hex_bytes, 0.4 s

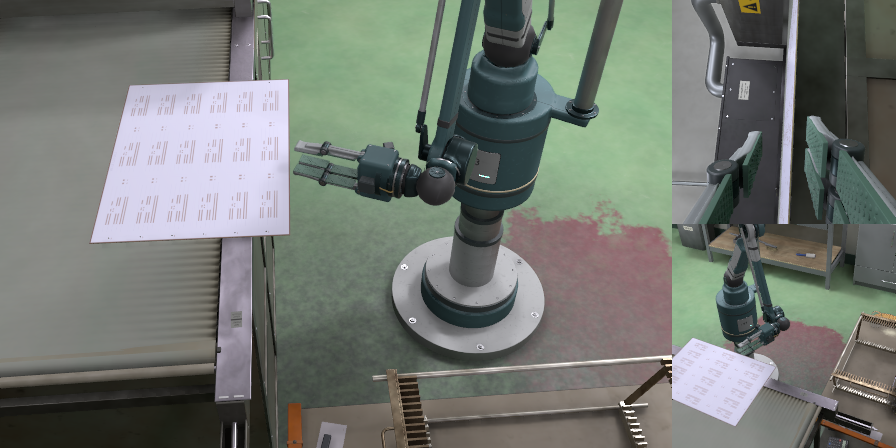R -79 1105 1307, -94 0 34, 2 100 3, 44. Camera 2192, -1 71 70, 100 1 0

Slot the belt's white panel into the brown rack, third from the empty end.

7E28577FC820831865BAA
